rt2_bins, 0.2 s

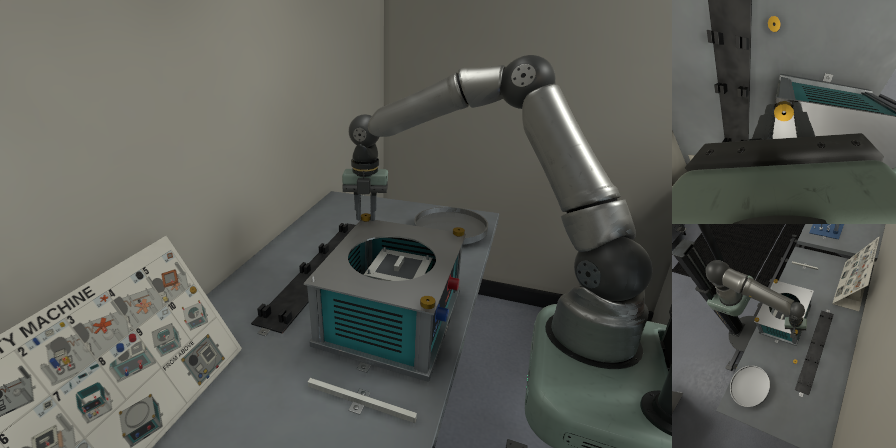R 575 -148 190, 0 0 -100, -96 -27 0, 26. Base. Camera 181 789 671, 41 -80 -44, -90 -44 -5

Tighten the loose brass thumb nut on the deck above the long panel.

0 128 128 128 128 128 41 255 128 128 128
